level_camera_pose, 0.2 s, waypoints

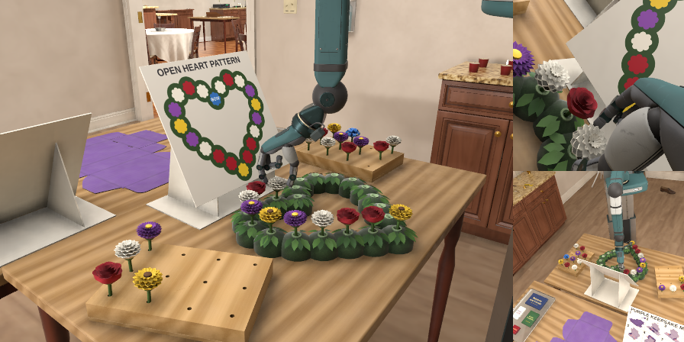R 44 416 963, 0 100 0, -95 0 31, 30, tips 15 15 124, 15 75 125, 7 44 65. Camera 506, 0 38 93, 100 1 0
R511604491500600500405500531030t500500500i500500500m500500500

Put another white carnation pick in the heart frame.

R511599491500600500405500530041t500491500i500511500m500499504
